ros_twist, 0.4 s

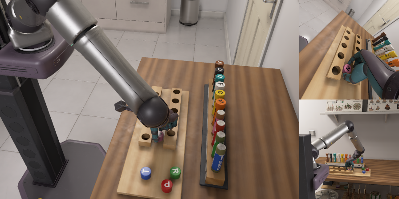R 537 -176 35, 0 0 -100, 16 99 0, 20, tips 16 22 124, 15 70 125, 6 43 74, -10 40 66, -21 39 59. Base. Camera 613 -753 685, -14 74 -65, 98 18 -1

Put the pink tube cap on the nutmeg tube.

twist: {linear: {x: 0.002, y: 0.000, z: -0.003}, angular: {x: 0.00, y: 0.00, z: 0.00}}
gripper: {position: 0.015}
thumb: {thumb_x: -0.003, thumb_y: 0.003, thumb_z: 0.000}
index: {index_x: 0.000, index_y: -0.005, index_z: 0.001}
middle: {middle_x: 0.000, middle_y: 0.000, middle_z: 0.000}
ring: {ring_x: 0.000, ring_y: 0.000, ring_z: 0.000}
little: {little_x: 0.000, little_y: 0.000, little_z: 0.000}
cmd_vel: {linear: {x: 0.000, y: 0.000}, angular: {z: 0.000}}
